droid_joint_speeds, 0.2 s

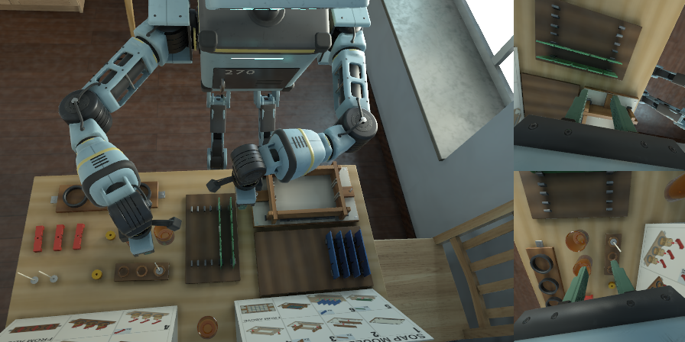R joints 107 42 -74 73 -99 98 -71, 603 -326 963, 0 0 -100, 98 19 0, 42. L joints 111 -1 -82 76 -96 96 -14, 493 -70 960, -1 0 -100, -100 0 1, 42. Torso joints 424. Base. Camera 890 -170 1914, -44 14 -88, 10 99 11

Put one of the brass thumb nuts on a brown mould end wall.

[0.00, 0.00, 0.00, 0.00, 0.00, 0.00, 0.00, 0.62, 0.03, -0.29, -0.02, -0.36, -0.02, 0.01, 0.24, 0.62, 0.000, 0.000, 0.000, 0.00]
